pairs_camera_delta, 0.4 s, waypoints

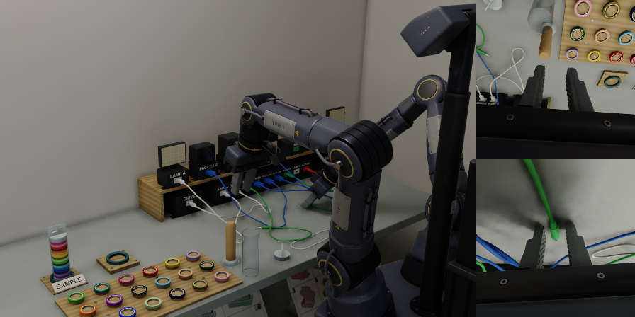R 227 146 1913, -50 67 55, -51 28 -81, 24. L 8 72 1428, -19 81 55, -80 20 -57, 25. Base. Camera 1593, 0 -94 -34

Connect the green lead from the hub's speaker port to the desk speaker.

R: position x=+1 y=+0 z=+1 rotation rx=+0.1 ry=-0.2 rz=-0.4 grip=-24 | L: position x=+0 y=+0 z=+0 | base forward=+0 left=+0 turn_left=+0.0
